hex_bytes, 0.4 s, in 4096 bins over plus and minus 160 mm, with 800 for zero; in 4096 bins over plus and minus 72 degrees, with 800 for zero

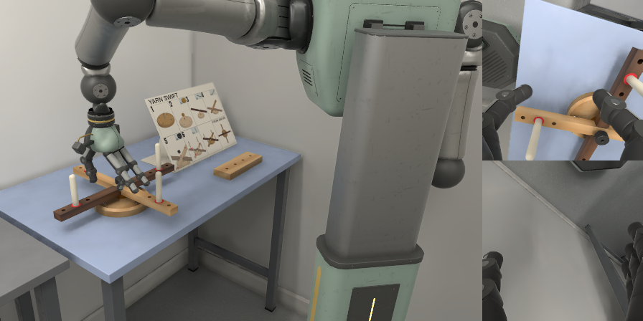R 471 572 1326, 0 100 1, -98 0 -18, 126, tips 0 -75 145, 23 74 147, 0 74 147, -23 74 147. L -310 464 925, 0 100 0, -91 0 41, 64, tips 0 42 145, 23 -103 129, 0 -40 147, -23 -101 131. Base. Camera 1477, 2 39 92, 100 -5 0

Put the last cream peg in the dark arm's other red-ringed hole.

done
